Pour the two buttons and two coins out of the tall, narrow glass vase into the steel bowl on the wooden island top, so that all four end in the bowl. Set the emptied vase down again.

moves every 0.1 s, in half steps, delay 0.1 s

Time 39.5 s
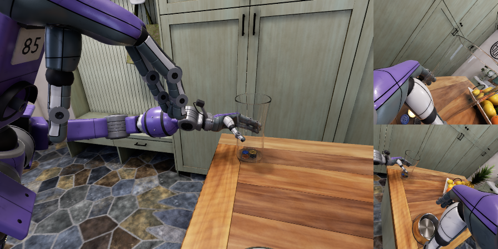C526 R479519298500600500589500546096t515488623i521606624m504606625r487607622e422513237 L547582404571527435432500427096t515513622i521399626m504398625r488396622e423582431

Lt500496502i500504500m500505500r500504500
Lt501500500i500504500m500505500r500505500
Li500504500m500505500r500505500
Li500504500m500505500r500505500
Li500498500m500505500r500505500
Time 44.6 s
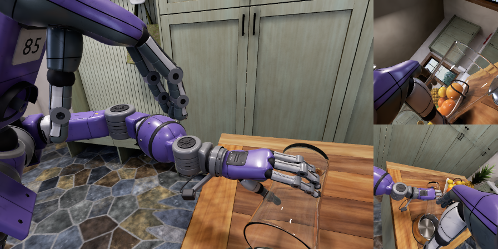C526 R479519298500600500589500546096t515488623i521606624m504606625r487607622e422513237 L543572321583553483462575554081t516506625i521410626m504410626r488411622e442561397

L490486490514500490500
L492486490514500490500
L492486488514500490500
L492486490514500490500
L490486490514500490500e500498498
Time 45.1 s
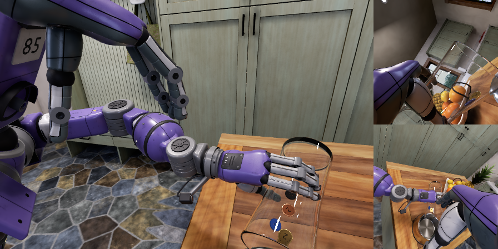C526 R479519298500600500589500546096t515488623i521606624m504606625r487607622e422513237 L541569318587548490469571563081t515507625i521410626m505410626r488411622e443557396

L490486488514500490500e501500496
L490490488514500490500
L490490488514500490500
L492490490512500492500e501500496
L494490491509500494500t498454500i499528497m499513498r500506500
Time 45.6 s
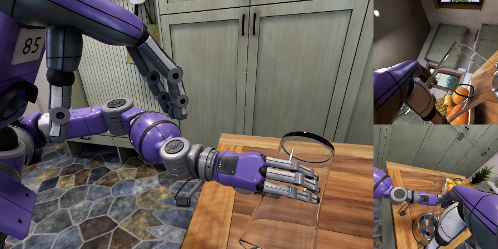C526 R479519298500600500589500546096t515488623i521606624m504606625r487607622e422513236 L539566316591541495474565572081t515507625i521410626m505410626r488411622e443557395

L495494495507500495500
hold
hold
hold
hold
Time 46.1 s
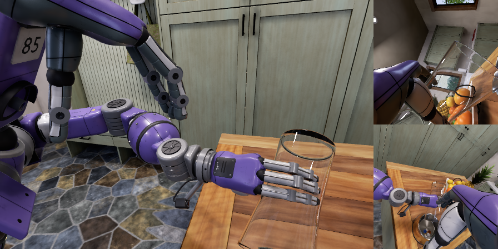C526 R479519298500600500589500546096t515488623i521606624m504606625r487607622e422513236 L538566315592539497476563574081t515506625i521410625m504410626r488411622e443557395

L502494513491498502500
L505490525480498506500
L509488538474496509500
L510488545470494511500
L511488551468494510500
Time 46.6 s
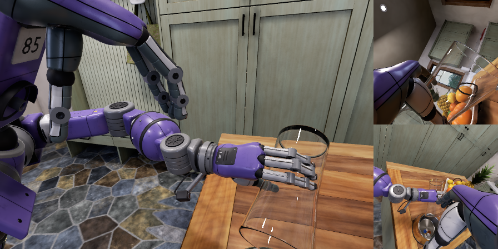C526 R479519298500600500589500546096t515488623i521606624m504606625r487607622e422513236 L540564322589545491469574560081t515506625i521410626m504410626r488411622e442562399

L508488554466494510500
L508488556466494510500e489512535
L507488558465496512500e489496537
L507488558468496510500e489494535
L507490562468494510500e487506534
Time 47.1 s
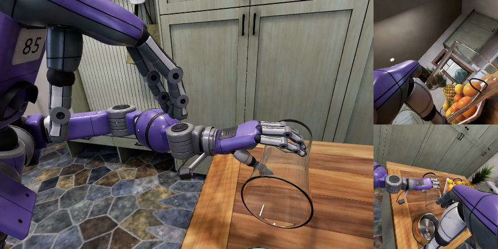C526 R479519298500600500589500546096t515488623i521606624m504606625r487607622e422513237 L543562337585550480458585531081t515507625i520410625m504410626r487411622e439565409

L504494564467494512500e485516534
L505494562467494512500t498455500e484520532
L504494564465494512500e484520530
L504496564466494510500e485518528
L502498565466494510500
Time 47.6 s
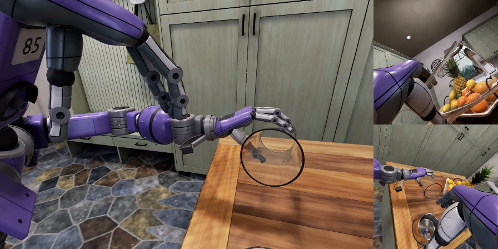C526 R479519298500600500589500546096t515488623i521606624m504606625r487607622e422513236 L544561354580551468447585500081t515506625i520410625m504410626r487411622e435570417

L502500564467494512500
L502500564467494512500
L502500564468494510500
L501502561468494510500
L501502561465494512500
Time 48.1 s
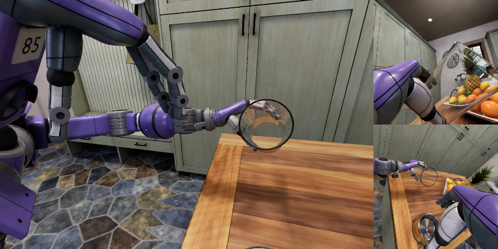C526 R479519298500600500589500546096t515488623i521606624m504606625r487607622e422513236 L545562371576547456438573471081t514506624i520410625m504410626r487410622e431575423

L499506559465494512500e486506522
L499508557465494512500t501456500e484510519
L500508553468496510500
L500510553467494512500
L500512553465494512500
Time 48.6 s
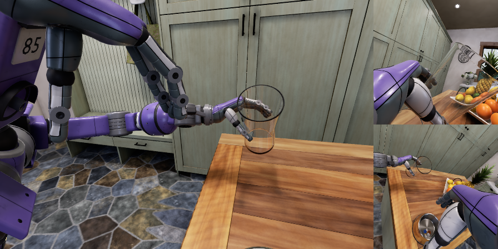C526 R479519298500600500589500546096t515488623i521606624m504606625r487607622e422513236 L545565386574540445433552447081t513506624i520410625m504410626r487410622e427578428

L499514551465494512500t503456501
L498516544467494512500
L498518542467494512500
L499518538470494511500
L500520535474496509500
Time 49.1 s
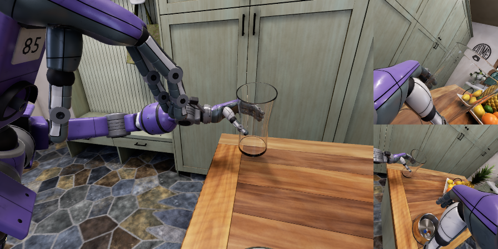C526 R479519298500600500589500546096t515488623i521606624m504606625r487607622e422513236 L545570398573530438432524431081t513506624i520410625m504410626r487410622e424581431

L498524530476496508500
L498528530480496506500t505456501
L498530524487498504500
L499528518494500501500
L500524510498500502500
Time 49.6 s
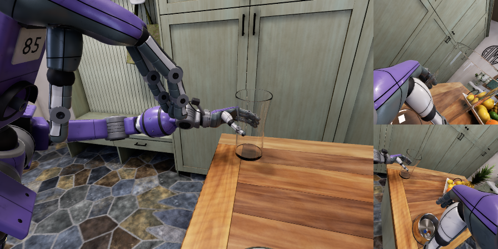C526 R479519298500600500589500546096t515488623i521606624m504606625r487607622e422513236 L545578405573523436432510427081t514506624i520410625m504410626r487410622e422585432

L499514504e498502502
L498508498e498502502
L498506498e498504500
L500506498e500504498
L500504498e500500500
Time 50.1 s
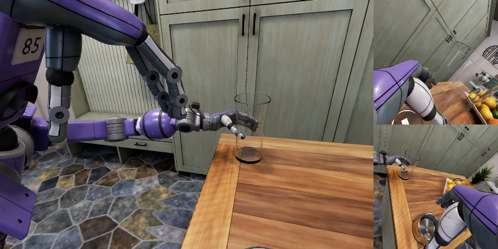C526 R479519298500600500589500546096t515488623i521606624m504606625r487607622e422513237 L545580406573523436432509427081t516506625i520410625m504410626r487410622e421586432

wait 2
Lt501468502i500522499m499510499r500505500
Lt500489502i500508500m500504500r500502500
Lt500501500i500499500m500499500r500499500
Lt500501499i500499500m500499500
Lt500501499i500499500m500498500r500498500
Lt500502498i500499500m500498500r500497500
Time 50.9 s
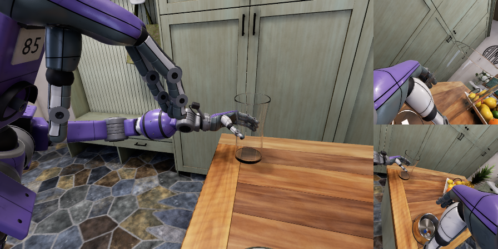C526 R479519298500600500589500546096t515488623i521606624m504606625r487607622e422513237 L545580406573523436432509427086t516509624i520407625m504408626r487409622e421585432

L500502498498500500500t500507497i500493501m500493500r500492500
Lt499513494i501481496m500483498r500484498
Lt499518491i501478491m500480494r500479494
L500500502t498519488i500483491m500478489r500477489
L493500507t498513490i500481486m500483488r500481488
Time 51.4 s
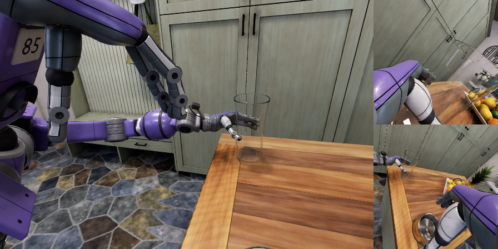C526 R479519298500600500589500546096t515488623i521606624m504606625r487607622e422513237 L545581406573523435432509427096t516526616i521388622m504388622r487388618e421586432

L485498515t500506494i500484488m500486489
L473496525t501503496i501489489m501491492r500492493
L461490535i500496495m501495496
L453482544e455484546
L448472549
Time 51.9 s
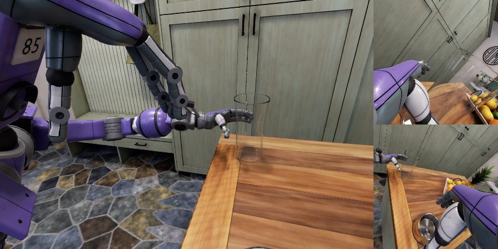C526 R479519298500600500589500546096t515488623i521606624m504606625r487607622e422513237 L538579412573523436433509427096t515536606i521370607m504370608r487370605e413585440

L448462547
L451458544
L463464532
L476472522
L488486512
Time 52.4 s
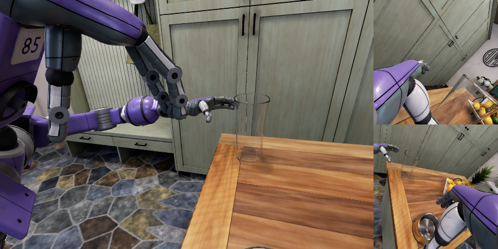C526 R479519298500600500589500546096t515488623i521606624m504606625r487607622e422513236 L526569423573523436433509427096t516536606i521370607m504370608r487369605e402578449

hold
L500500500
hold
hold
hold
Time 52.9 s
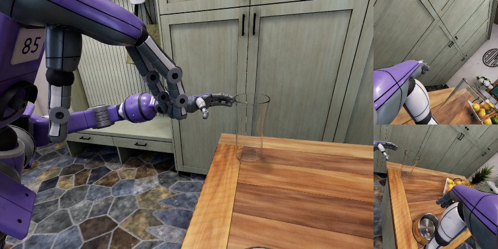C526 R479519298500600500589500546096t515488623i521606624m504606625r487607622e422513237 L525568424573523435432509427096t516536606i521370607m504370608r487369605e402578450

hold
hold
hold
hold
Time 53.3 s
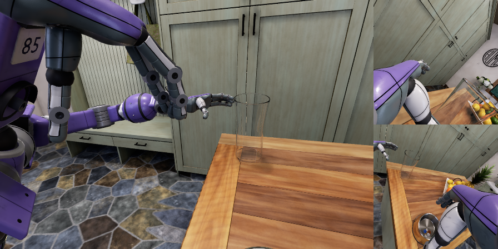C526 R479519298500600500589500546096t515488623i521606624m504606625r487607622e422513237 L525568424573523435432509427096t516536606i521370607m504370608r487369605e402578450

hold
hold
hold
hold
hold
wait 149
done
